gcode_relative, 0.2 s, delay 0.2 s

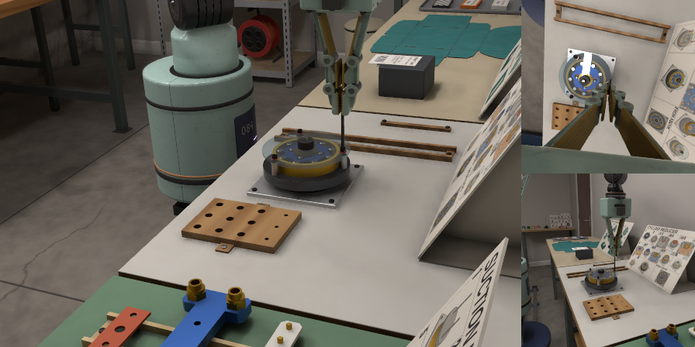R 566 -482 988, 0 0 -100, 100 5 0, 4. Base. Camera 934 -1580 1413, -39 81 -43, 91 41 -6

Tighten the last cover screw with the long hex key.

G91 G1 X0.0 Y0.0 Z0.0 A0.0 B0.0 C-12.7 S0.0
